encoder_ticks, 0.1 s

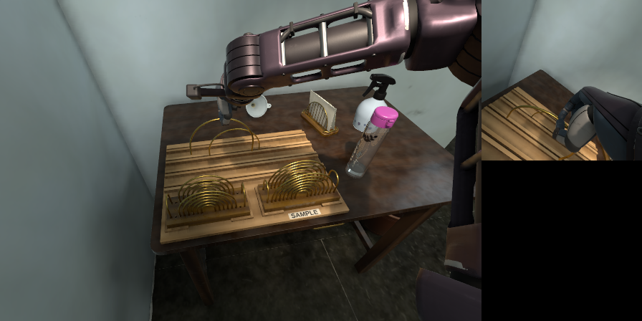R joints 128 32 -123 110 72 -54 89, 543 -62 949, 9 12 -99, 100 -2 9, 0, tips 15 32 90, 16 42 91, 5 37 53, -8 35 48, -18 35 43. Torso joints 522. Base. Head -12 46. Camera 130 -18 1244, 68 -14 -72, -20 -98 0
3499,2414,651,3302,2867,1429,3064,0,15,32,90,16,42,91,5,37,53,-8,35,48,-18,35,43,522,0,0,2048,1916,2568

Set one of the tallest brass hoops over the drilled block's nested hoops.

3509,2373,679,3404,2836,1369,3202,0,17,43,84,19,32,84,5,37,53,-9,35,47,-18,35,42,522,0,0,2048,1917,2567
